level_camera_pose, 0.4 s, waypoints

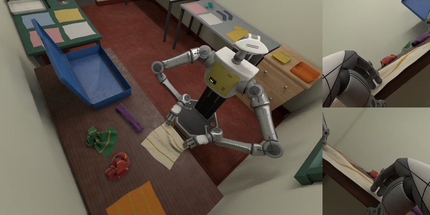R 203 996 498, -41 72 -56, -43 -69 -58, 31, tips 15 27 134, 25 74 135, 6 74 136, -11 43 71. L 325 997 329, -64 72 -25, 67 69 26, 31, tips 15 -27 134, 26 -75 135, 7 -73 135, -11 -43 71. Base. Camera 1776, 12 84 53, 99 -14 0
R551749374459572444457431442031t500500500i500500500m500500500r500500500 L581749332436572475567569526031t500500500i500500500m500500500r500500500 B500500500

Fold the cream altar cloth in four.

R550747374461576448455435439031i500501501m500500499 L580748332439576476570566528031m500499501r500499500
